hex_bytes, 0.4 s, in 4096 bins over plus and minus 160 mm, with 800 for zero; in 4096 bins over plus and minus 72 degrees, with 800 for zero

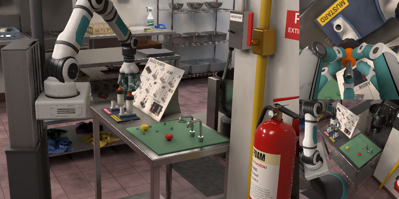R -106 596 2218, 0 100 0, 90 0 43, 27, tips 0 -22 146, 20 -7 146, 13 17 145, -13 17 146, -21 -7 146. Base. Camera 756, 0 28 96, 100 0 0

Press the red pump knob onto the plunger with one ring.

641818597800800800B3080077A81187C7D980984786C8097B386B80B7857D3807800800800
